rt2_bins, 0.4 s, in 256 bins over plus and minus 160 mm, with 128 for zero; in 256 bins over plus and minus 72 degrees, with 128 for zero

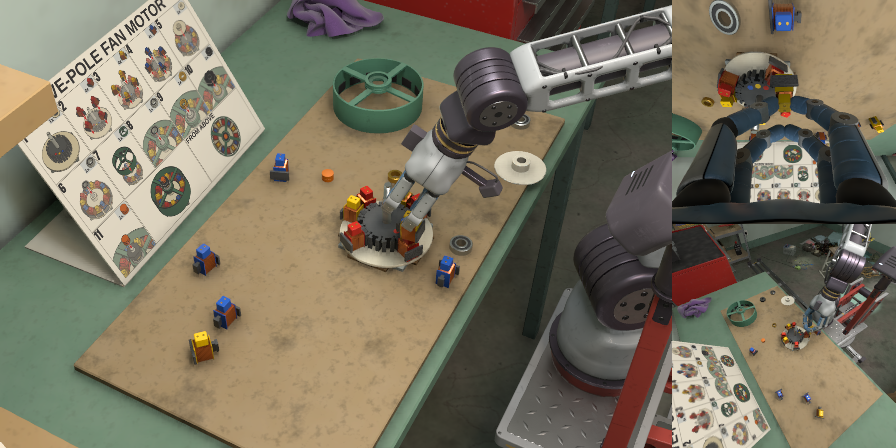R 615 152 133, 40 4 -91, -7 100 1, 9, tips 18 -11 146, 18 14 146, -18 6 144, -18 -6 144. Base. Camera 240 1013 1005, 35 -63 -70, -88 -48 -1

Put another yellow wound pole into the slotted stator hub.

0 127 103 112 128 127 124 255 128 128 128 128 128 128 128 128 128 128 128 128 128 128 128
